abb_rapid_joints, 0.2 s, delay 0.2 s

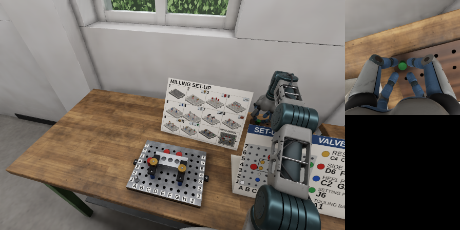R joints 23 -16 55 45 4 72 139, 769 -140 930, 14 -4 -99, -85 -51 -10, 38, tips 0 -28 158, 28 0 157, 0 29 157, -28 0 158. Torso joints 571. Base. Head 14 43. Camera 20 183 1549, 71 18 -68, 25 -97 0
MoveAbsJ [22.6,-15.9,55.0,45.0,3.9,71.7,138.8], vmax, fine, tool0;
g_MoveTo 38.1;
Set_thumb [0.0,-28.4,157.6];
Set_index [28.4,0.0,157.2];
Set_middle [0.0,28.7,157.2];
Set_ring [-28.2,0.0,157.5];
Set_torso [571.5];
Set_base [0.0,0.0,0.0];
Set_head [14.3,43.0];

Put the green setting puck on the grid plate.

MoveAbsJ [25.8,-20.2,56.8,45.9,4.0,69.1,139.9], vmax, fine, tool0;
g_MoveTo 36.0;
Set_thumb [0.0,-25.9,157.6];
Set_index [26.5,0.0,157.2];
Set_middle [0.0,26.7,157.2];
Set_ring [-25.8,0.0,157.5];
Set_base [0.0,0.1,0.0];
Set_head [14.1,43.1];
